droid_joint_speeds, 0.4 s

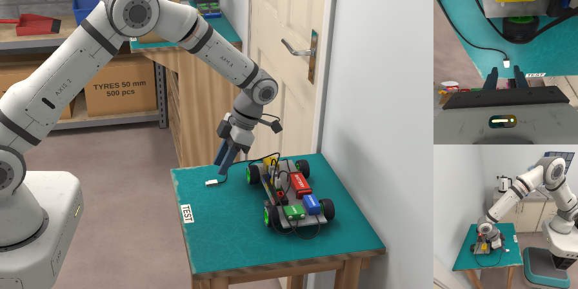R joints -28 44 90 6 71 10, 500 254 53, -41 -11 -91, 26 -97 0, 35. Torso joints 430. Camera 527 -893 784, -3 86 -50, 100 3 -1

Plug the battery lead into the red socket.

[0.00, 0.03, 0.04, -0.01, -0.07, 0.00, 0.72, 0.000]
